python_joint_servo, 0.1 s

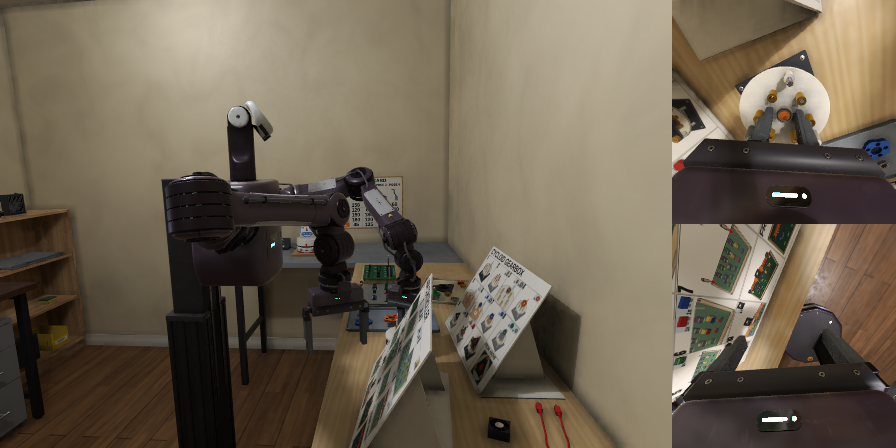R joints 137 71 -133 137 -82 11 -143, 334 -281 164, 0 0 -100, -92 -40 0, 110. L joints 104 6 -123 82 -60 18 -133, 507 13 64, 0 0 -100, -86 51 0, 31. Torso joints 691. Base. Camera 430 -1085 545, -11 98 -15, 99 11 -3
right.servo_j([2.397, 1.244, -2.319, 2.383, -1.429, 0.197, -2.499])
right.gripper.move(0.110)
left.servo_j([1.814, 0.100, -2.143, 1.434, -1.052, 0.307, -2.325])
left.gripper.move(0.031)
torso.move(0.691)
base.move(0.000, 0.000, 0.000)

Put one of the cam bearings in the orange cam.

left.servo_j([1.815, 0.101, -2.144, 1.433, -1.052, 0.309, -2.327])
left.gripper.move(0.034)
